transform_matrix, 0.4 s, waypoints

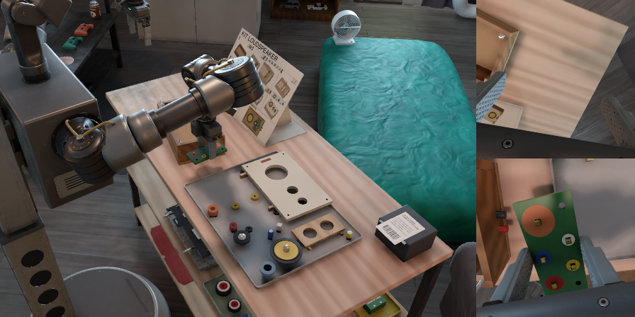R 466 -104 915, 0 0 -100, -2 -100 0, 54. L 503 384 1103, 0 0 -100, 0 100 0, 110. Base. Camera -167 -1147 1892, 45 62 -64, 81 -58 1
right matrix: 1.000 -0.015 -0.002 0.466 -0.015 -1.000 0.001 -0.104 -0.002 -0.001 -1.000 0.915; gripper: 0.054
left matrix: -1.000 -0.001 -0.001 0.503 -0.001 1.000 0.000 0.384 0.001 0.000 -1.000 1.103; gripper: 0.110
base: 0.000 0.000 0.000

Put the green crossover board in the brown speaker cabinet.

right matrix: 0.984 -0.177 -0.005 0.501 -0.177 -0.984 0.000 0.002 -0.005 0.001 -1.000 0.946; gripper: 0.044
left matrix: -1.000 -0.001 -0.001 0.503 -0.001 1.000 -0.001 0.383 0.001 -0.001 -1.000 1.103
